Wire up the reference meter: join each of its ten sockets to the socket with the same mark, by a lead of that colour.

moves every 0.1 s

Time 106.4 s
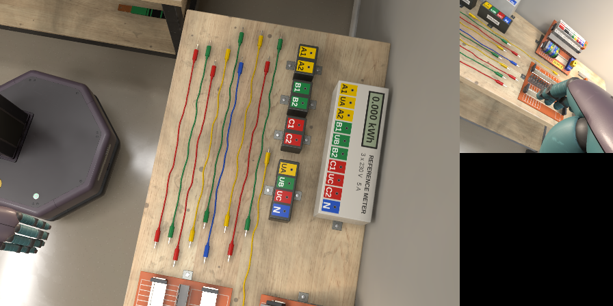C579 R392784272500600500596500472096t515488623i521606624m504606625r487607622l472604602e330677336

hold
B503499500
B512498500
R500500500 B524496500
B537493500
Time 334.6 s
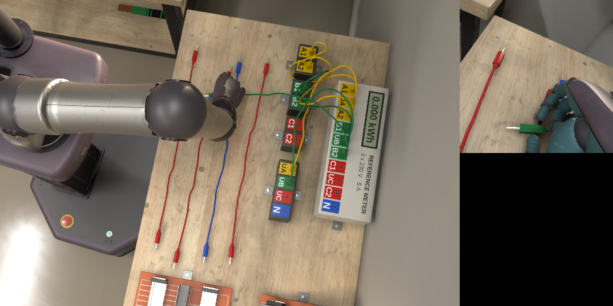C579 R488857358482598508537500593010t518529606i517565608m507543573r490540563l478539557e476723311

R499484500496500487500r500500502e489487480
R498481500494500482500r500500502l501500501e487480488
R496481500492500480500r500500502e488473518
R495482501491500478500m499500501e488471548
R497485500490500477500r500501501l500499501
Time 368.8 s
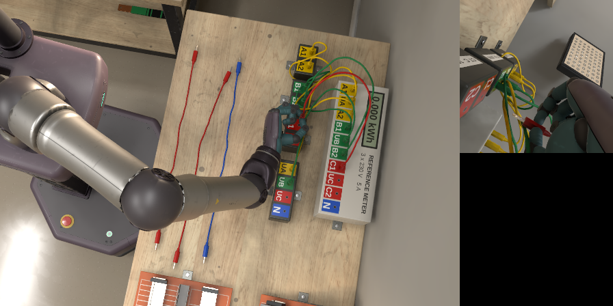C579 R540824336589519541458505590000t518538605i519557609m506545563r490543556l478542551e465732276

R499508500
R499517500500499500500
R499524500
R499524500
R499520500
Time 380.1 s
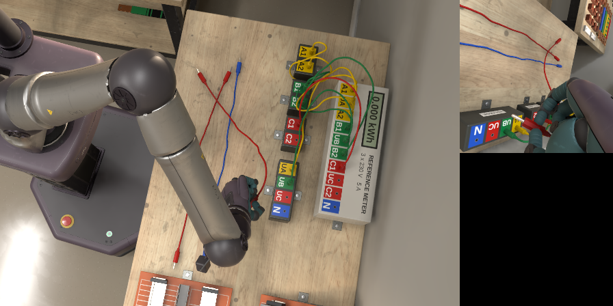C579 R515813287566574514450529581000t518536605i519556608m507545563r490543556l478542551e465705317

R576490523526507480500
R576493523527505479500
R577497523528503478500
R575502523528500476500
R572509522527498475500
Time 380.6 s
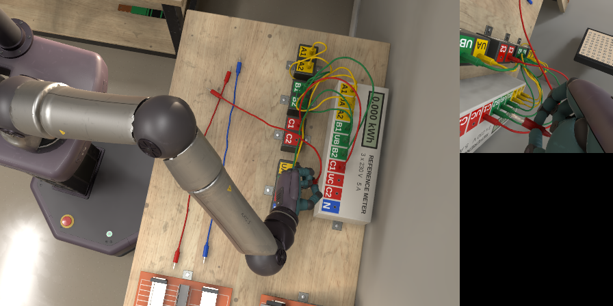C579 R544809295583546531460512591000t518536605i519556608m507545563r490543556l478542551e472719303

R559516518523496477500
R542521513516496482500
R523520508510497488500
R510514505
hold
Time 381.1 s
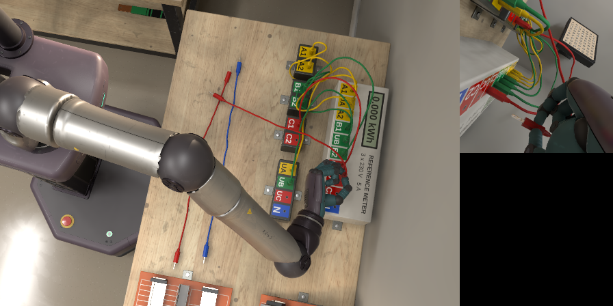C579 R562815300589517542457502590000t518536605i519556608m507545563r490543556l478542551e478741293

hold
hold
R499500500
hold
hold
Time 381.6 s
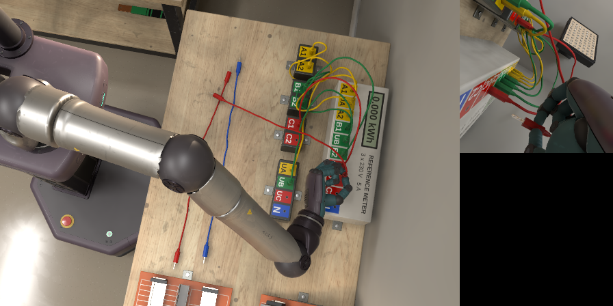C579 R562815300589517542457502590000t518536605i519556608m507545563r490543556l478542551e478742293

hold
hold
hold
R499503500
R499508500
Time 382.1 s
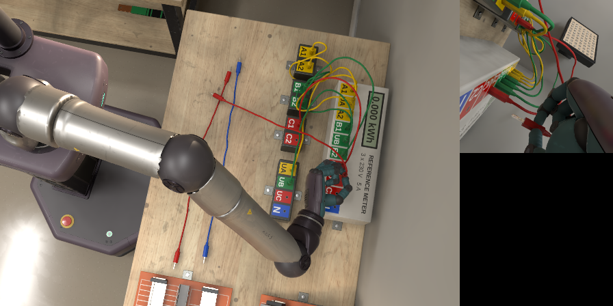C579 R562816301589517542457502590000t518536605i519556608m507545563r490543556l478542551e478742293

R499517500
R500524500500500501500t503524483i506475479
R500525500
R499521500
R499515500
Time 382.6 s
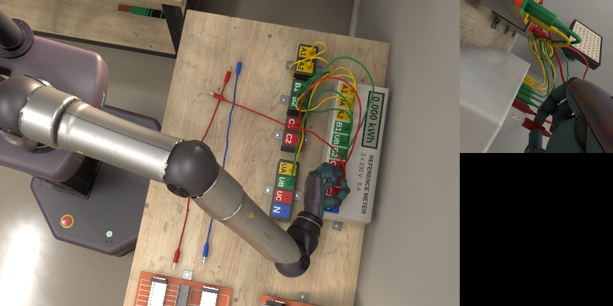C579 R562825300589518542457502590000t518536606i519556608m507545563r490543556l478542551e479749292

R498511501
hold
hold
R499500500
hold
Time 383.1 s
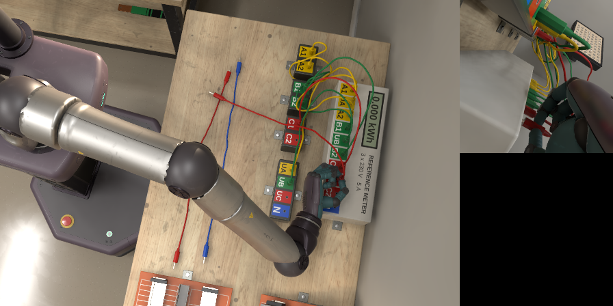C579 R562827301589518542457502590000t518536606i519556608m507545563r490543556l478542551e479752292

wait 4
R499498500
hold
hold
R499499500
hold
hold
R499502500
R499505500
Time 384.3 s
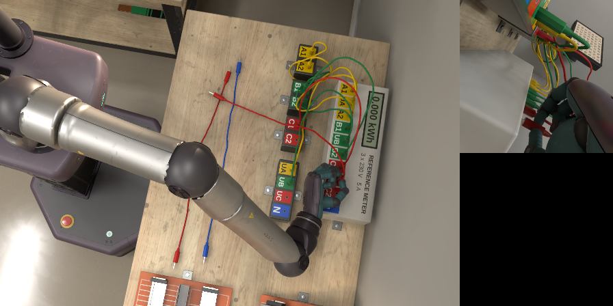C579 R562827301589518542457502590000t518536606i519556608m507545563r490543556l478542551e479752292

R499508500
R498510500
R498512500
R498511500
R498513499
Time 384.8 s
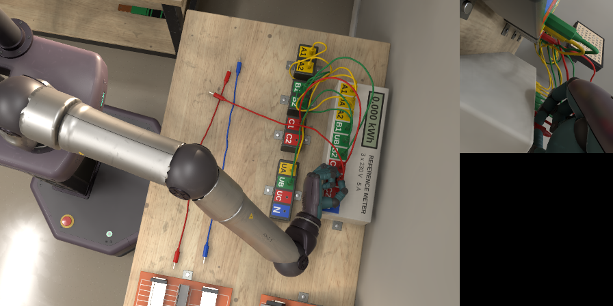C579 R562829301589517542457502590000t517537605i519556608m507545563r490543556l478542551e479754291

R498514499
R498514499t505524484i507474478
R498509499t505524482i506475479
R499504499
R499498500
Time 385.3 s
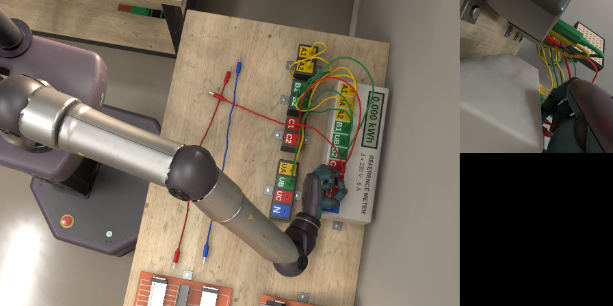C579 R562831301589517542457502590000t515537605i519556608m507545563r490543556l478542551e479756291

R499497500
hold
hold
hold
R498498499t502514492i503485491
Rt499500500i500499500
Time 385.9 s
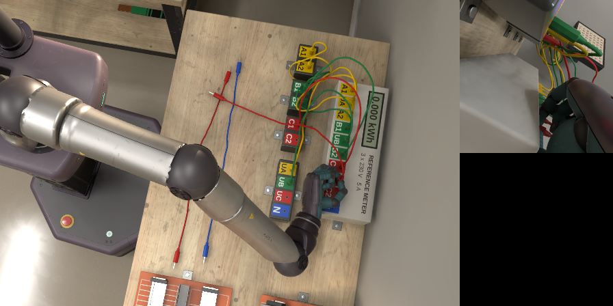C579 R562831301589518542457502590000t517537605i519556608m507545563r490543556l478542551e479755292

Rt500498500i500502500
R497497498501501500500t500496500i500504500
R494491498505506501500t500492501i499508499m500499503r500499502l500499501
R490482498510512504500i499508499m500499506r500497503l501498505
R481469500515520508500t500497500i499505499r500498506l500499503
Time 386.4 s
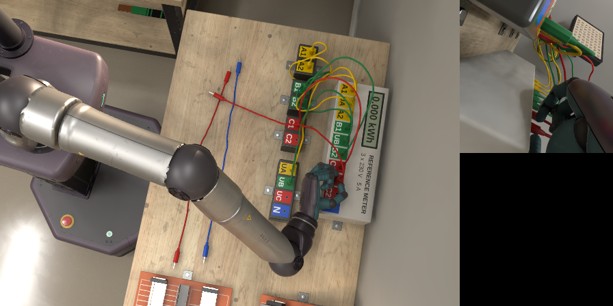C579 R561828300591517538462497592010t517529607i518564608m507544566r490542557l478541552e479751291

R473458503519526512500t501501500i500501500m500500506r500499504l501498505
R462453510520530517500i500499500m499500505l500500503
R455453518520532521500m499500504r500501504
R447459529518530524500m500500503l500500502
R441466539516527526500r500500502
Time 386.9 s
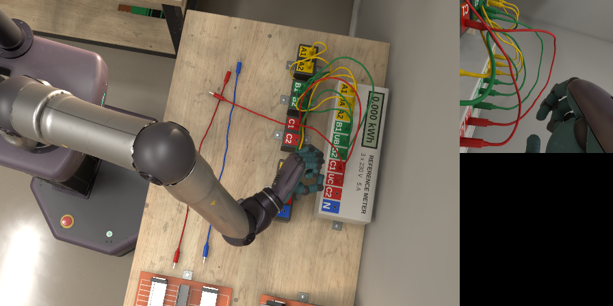C579 R547811303594533505506468594010t518529607i518565608m506543573r490541564l478540557e470720295

R437476546513523527500m500500501r500500502
R436484550510519528500r500499501l501500501
R437494553508514527500
R439502554506510526500l500499501
R441511555503507526500l500499501
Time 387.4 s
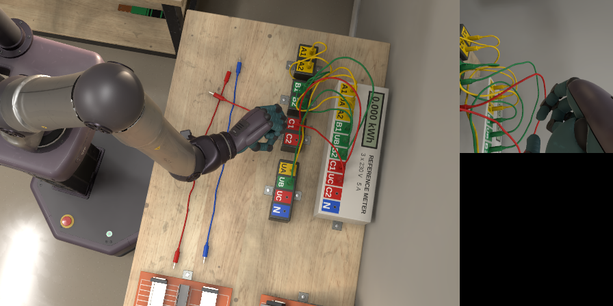C579 R522806323575565490543463582010t518530607i518565608m506543574r490540566l479540559e454695310

R444519555501504525500
R446527553499501525500
R450536551498498524500
R455545547497497524500
R461553542496496523500
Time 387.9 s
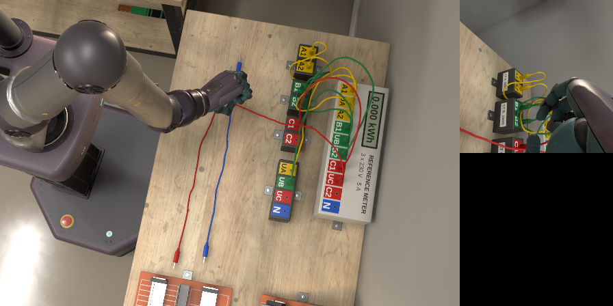C579 R501819345548587488555481581010t518530607i518565608m506543574r490540566l479539560e450691322

R468560534496496522500
R476564526496497519500
R484559516497498515500
R491548509498499511500
R495530504
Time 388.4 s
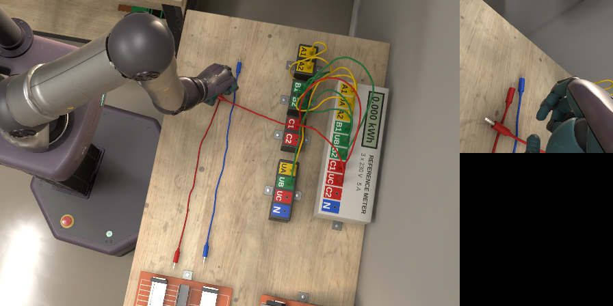C579 R491843356525596485554499584010t518530607i518565608m506543574r490540566l479539560e465706331

R497515501
hold
hold
hold
R500503499504499506500
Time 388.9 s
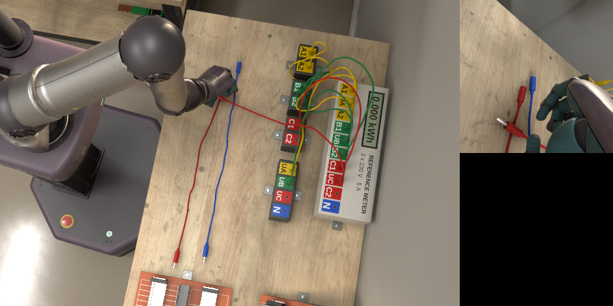C579 R490847357522596485554501584010t518530607i518565608m506543574r490540566l479539560e468709331

R500506499507497511500
R501508498509496513500
R501507498508497512500
R501506499506497511500
R500506500506498510500
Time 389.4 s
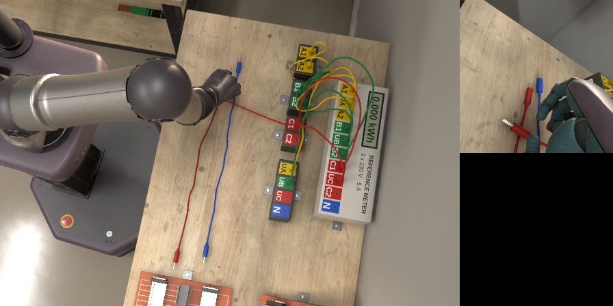C579 R490850357508600495551500586010t518530607i518565608m506543574r490540566l479539560e471713314

R500507499505497510500e503519454
R499508499506498510500e502525447
R500507499505497509500e498533438
R495511501505497510500e492556414
R498509500505497509500e476585389
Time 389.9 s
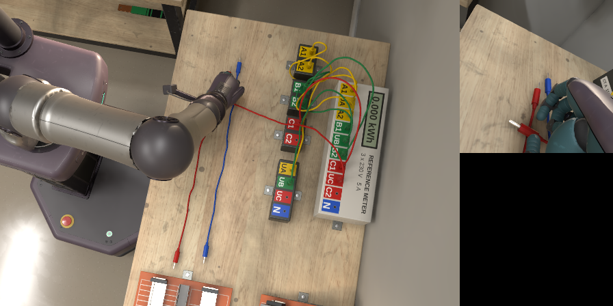C579 R489854357493600502547501588010t518530607i518565608m506543574r490540566l479539560e470724292

R503510498506498509500e465602390
R508511496506499507500t500503500i500497500e462603415
R507511496504500506500t500505500i501495500e471575448
R501507499503499504500e484541477
Ri501495500e495515494
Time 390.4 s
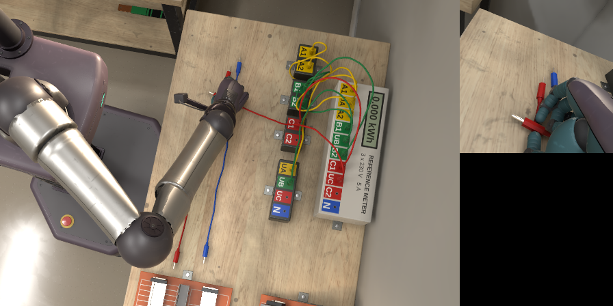C579 R490859357483598509545500589004t518534607i518561608m506543574r490540566l479539560e459757261

Ri500495500
Rt500501500i500495500
Rt500500498i500497498
Rt502513492i503487492m500500498r500500498l500501498
Rt503523485i505479484m500500497r500500497l501500497
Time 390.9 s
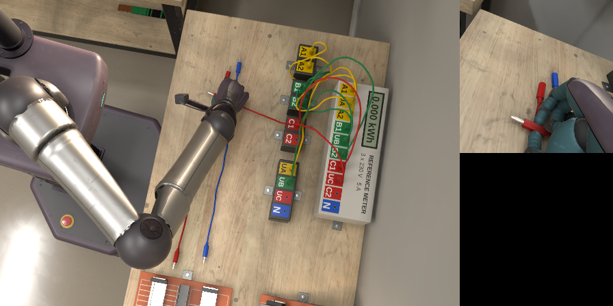C579 R490859357482598509545500589000t518534605i519556607m506543574r490540565l479539559e458758261

Rt504527482i506476482m500500497l501500497
R499499500m500500497r500500497l501501497
R499491500m500500497r500500497l501500497
R499482500i506476481m500500497l500500498
R499474500t504525482m500500497r500500497l500500498
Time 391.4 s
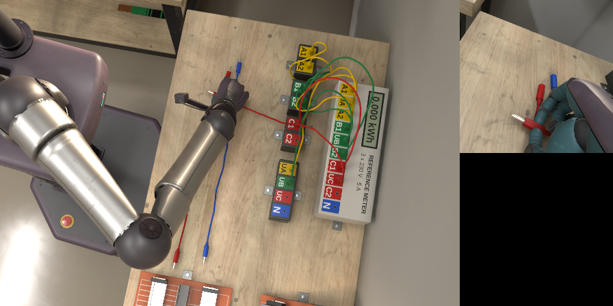C579 R490857357482598509545500589000t518537605i519556607m506543569r490540561l479539555e458757261

R499471500
R499477500m500500497r500501497l500501498e494489496
R499486500
hold
Rm500501498r499501499l500501499
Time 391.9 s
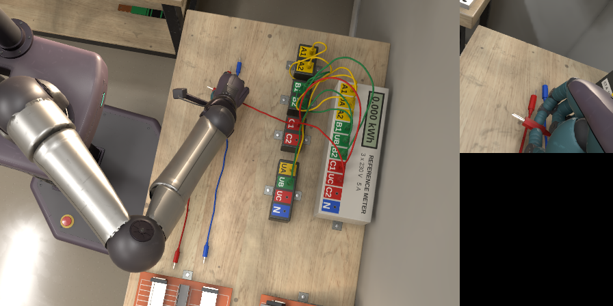C579 R490849357482598509545500589000t518537605i519556607m506543565r490541557l479540552e456752259

hold
hold
Rm500501499r500501499l500501499
R499499500499498498500
R499496500495492493500
R499493500491484486500
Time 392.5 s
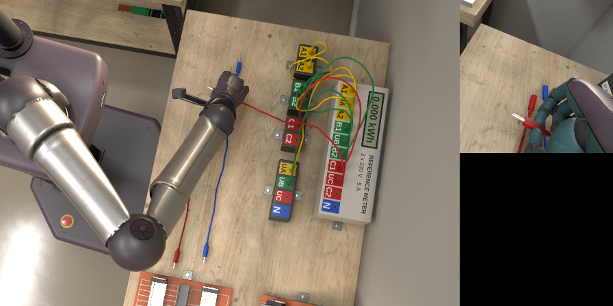C579 R490848357486599506541500591000t518537605i519556607m506545563r490542556l478542551e457751260

R499489499488477479500
R500486497486472474500e509456524
R502482493486469471500e503455521
R506479486486469470500e494457513
R512475477487469468500e483462501
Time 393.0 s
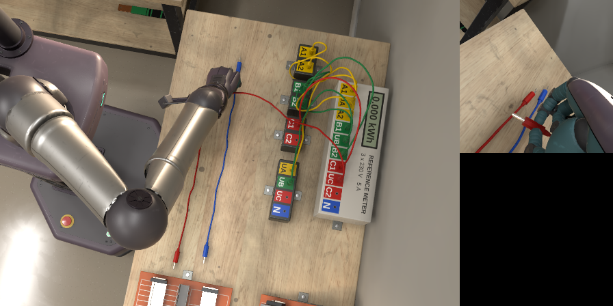C579 R493842353524596488504512599000t518537605i519556607m506545563r490542556l478542551e459733268

R518472467490472466500e470473484
R525470455495477464500e453488463
R531470445502483464500
R536471437510490465500
R539474434517495466500
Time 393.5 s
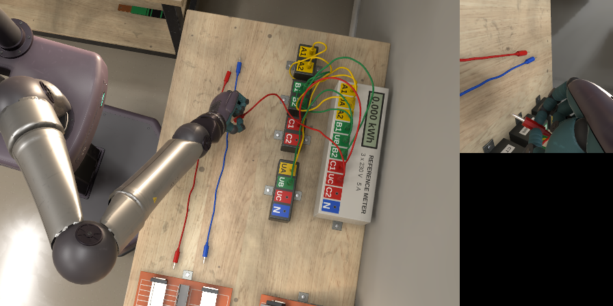C579 R506829334569572498485517597000t518537605i519556607m506545563r490542556l478542551e440728255

R541477432523499467500
R541481431526498467500e442556461
R542485430524494467500
R541490430518488469500
R540497433509480473500e525522504
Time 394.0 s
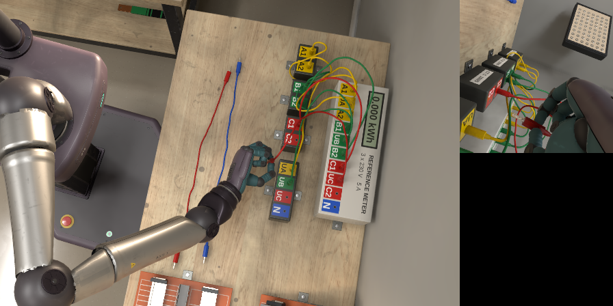C579 R522821309592535519481495598000t518537605i519556607m506545563r490542556l478542551e420747241

R535503442501477479500e546508515
R526508457498480486500e550503519
R516509474498487492500e538503516
R507507488499493497500
hold
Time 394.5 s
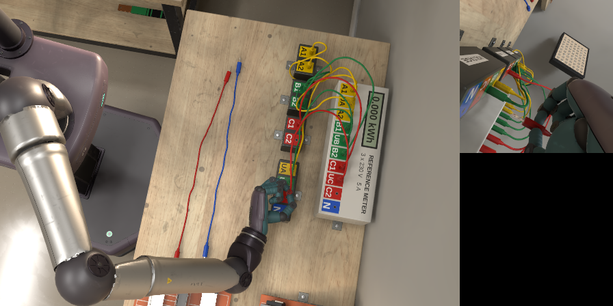C579 R532823292589517542457501590000t518537605i519556607m506545563r490542556l478542551e435749246

hold
hold
hold
R500499501
hold
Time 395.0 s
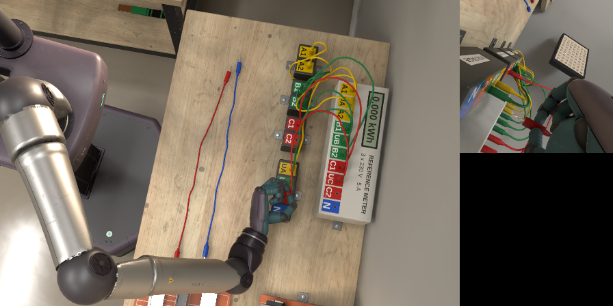C579 R532824292589517542457501590000t518537605i519556607m506545563r490542556l478542551e436749246

R501498501
hold
hold
R500499501
hold
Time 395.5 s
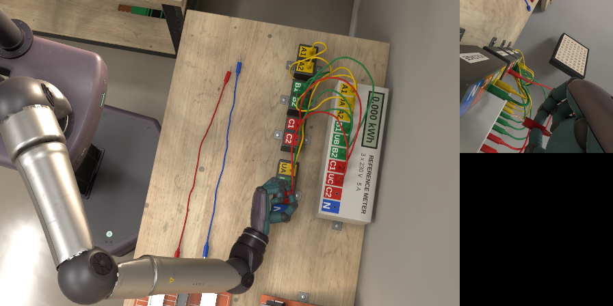C579 R533823292589517542457501590000t518537605i519556607m506545563r490542556l478542551e436749247

hold
hold
hold
hold
hold
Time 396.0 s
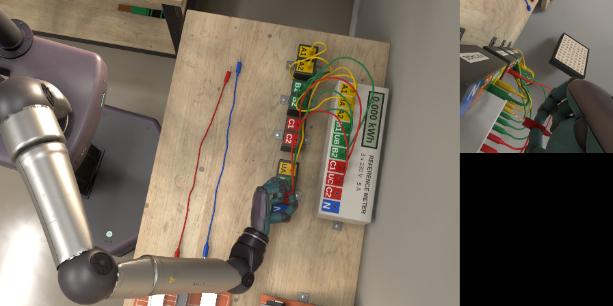C579 R533823292589517542457501590000t518537605i519556607m506545563r490542556l478542551e437749247

R499504501
R499509501500500499500
R498518501
R498524501
R498524501
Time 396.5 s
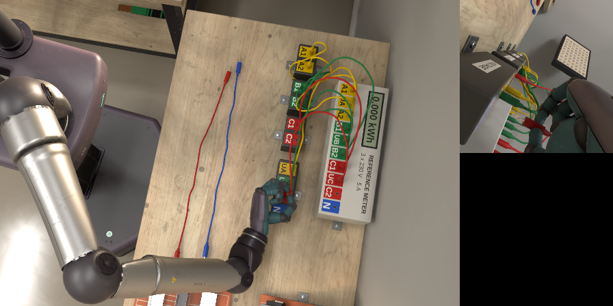C579 R533828292589516542457501590000t518537605i519556607m506545563r490542556l478542551e437753247

R499520501e507513503
R499515501e508508504
R500511500500501500500e510505505
hold
R499503501
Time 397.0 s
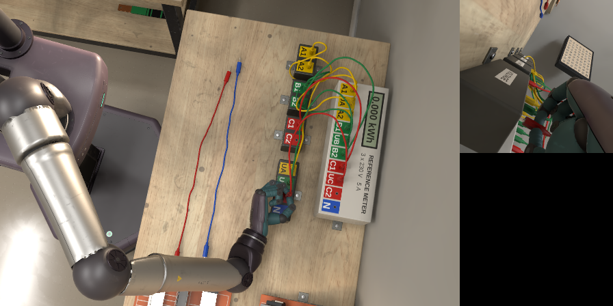C579 R533835292589516542458501591000t518537605i519556608m506545563r490542556l478542551e441757248

hold
hold
hold
hold
R499501501
R499503501
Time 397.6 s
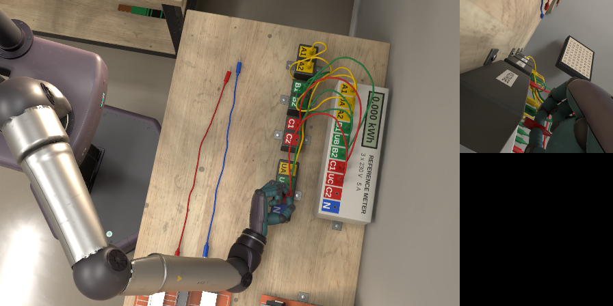C579 R533835292589516542458501591000t518537605i519556608m506545563r490542556l478542551e441757248

R499507501
R499509501
R499511501
R499511501
R498513501
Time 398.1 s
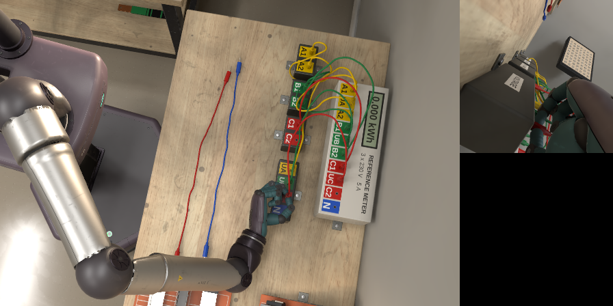C579 R533837292589516542458501591000t517537605i519556608m506545563r490542556l478542551e441759248

R499514501
R499512501
hold
R499503501
R500497501
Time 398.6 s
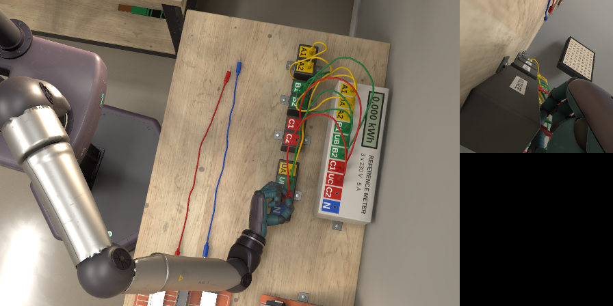C579 R532839292589516542458501591000t516537605i519556608m506545563r490542556l478542551e442761249

R500496501
hold
hold
hold
R499498501t502514492i503486492
Rt499500500i500499500
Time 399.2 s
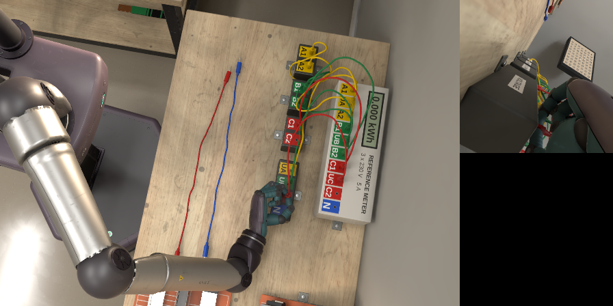C579 R533839292589516542458501591000t518537605i519556608m506545563r490542556l478542551e442759248

R498498501t500498500i500502500
R497497499t500496501i500504500
R489493496499499502500t500494500i499507499m500499503r500499502l500499501
R479489490498497504500t500493500i499508499m500499506r500497503l501498505
R463486481494493511500t500497500i499504500r500499506l500499503
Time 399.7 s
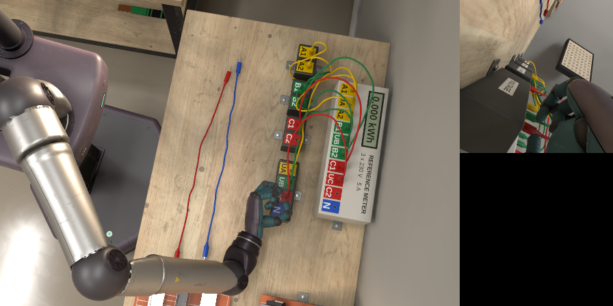C579 R530837291589518542457501590009t517530606i518564607m506544565r490541558l478541552e440756248

R451485475490488518500m500500506r500499504l501498505e499444509
R445487472485485524500m500500505r500500503l501499504e512434522
R446489471482482527500m500499505r500500502e524437534
R449493473479481527500m500500502r500500502l500500502e534445544
R452496474478481527500m500500502r500500502l500500502e540455552
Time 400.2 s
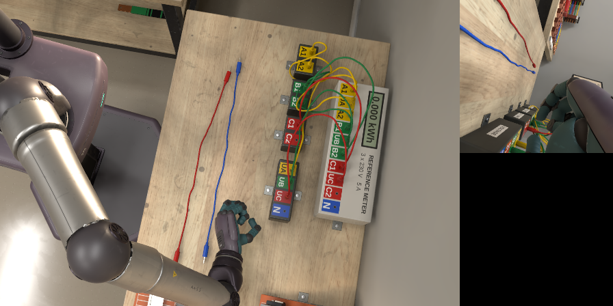C579 R508834281569551552439501579010t518529606i517565608m506543573r490540563l479539558e445733256

R454499476476481526500r500500502e545464559
R456500477475481525500r500500502e546474564
R457502478473481523500e546482568
R458504478472481522500e544491571
R458506479471481520500e543499575
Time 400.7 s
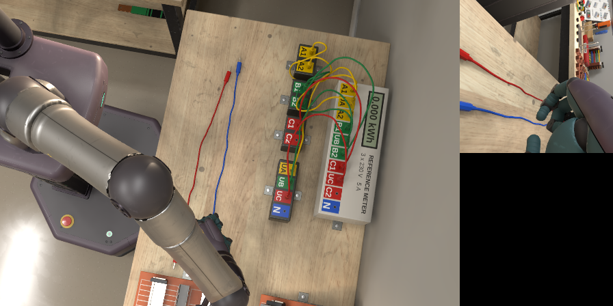C579 R487836270528588538419501559010t518529606i517565608m506544574r490540566l479539560e463722280

R460508479470481519500e541508579
R460510480469480517500e539517583
R461513480468480515500e536528586
R462517481468481513500e531538586
R464520482469482511500e525548582
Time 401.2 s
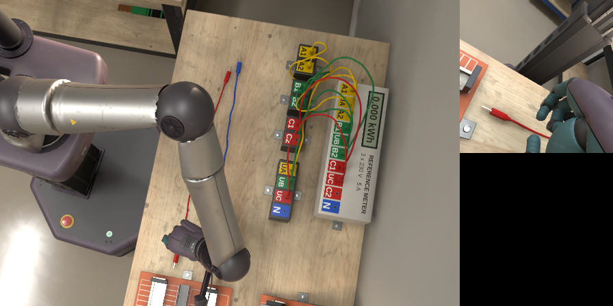C579 R470842261501600502406500535010t518529606i517565608m506544574r490540566l479539560e478728312

R471522485474485509500e518550567
R479521489481489506500e511543547
R489516493489493503500
R494509496
hold
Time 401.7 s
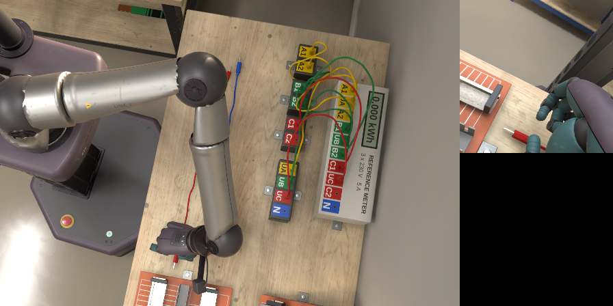C579 R463849257495598481403500523010t518529606i517565608m506544574r490540566l479539560e484743330

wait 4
R499500499
R498501499
hold
hold
hold
R499504499
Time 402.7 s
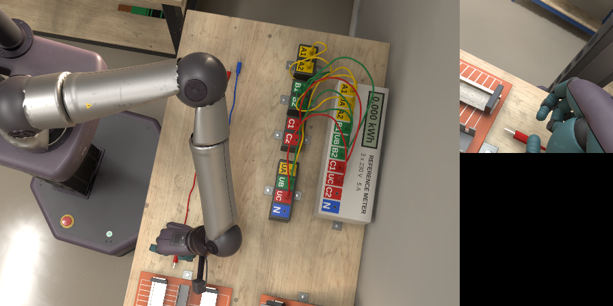C579 R462849257495598480403500523010t518529606i517565608m506544574r490540566l479539560e484743330

R500509499
R500518500
R501524500499501500500
R500525500
R500520500
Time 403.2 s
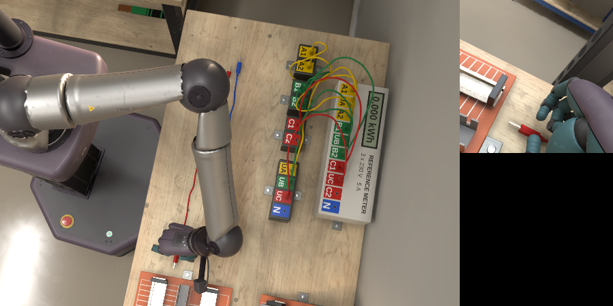C579 R463856257495598480403500524010t518529606i517565608m506544574r490540566l479539560e485749329

R499512500
R499506500
hold
Rt500505500i501495500
hold
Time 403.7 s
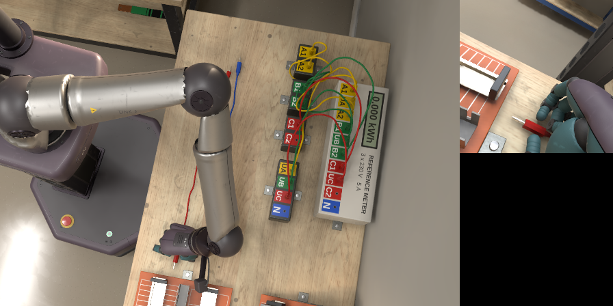C579 R463859257495598479403500524009t518530606i518564608m506544574r490540566l479539560e485751329

Ri501495500
Ri500495500
Rt500501500i500495500
Rt500501500i500495500
Rt500502498i501495497
